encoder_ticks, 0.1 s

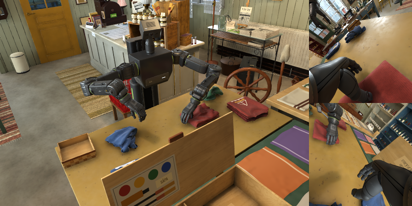R joints 97 75 -80 95 105 -72 -20, 517 -356 192, -1 0 -100, 76 65 -1, 31, tips 13 17 104, 18 61 105, 3 62 105, -10 61 102, -23 63 92. L joints 75 28 -81 93 93 -59 -29, 495 -17 25, 0 0 -100, -4 100 0, 60, tips 12 -3 104, 17 -75 106, 3 -76 105, -11 -76 102, -23 -77 91. Torso joints 609. Base. Camera 1461 -759 888, -76 40 -52, 51 86 -8
3149,2896,1140,3125,3247,1232,1824,31,13,17,104,18,61,105,3,62,105,-10,61,102,-23,63,92,2900,2366,1124,3103,3110,1380,1723,60,12,-3,104,17,-75,106,3,-76,105,-11,-76,102,-23,-77,91,609,0,0,2048

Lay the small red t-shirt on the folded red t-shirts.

3149,2895,1140,3124,3246,1232,1824,31,13,17,104,17,61,105,3,62,105,-10,61,102,-24,63,92,2887,2365,1119,3096,3103,1389,1714,60,13,-3,104,17,-75,105,3,-76,105,-10,-75,102,-23,-77,91,609,0,0,2048
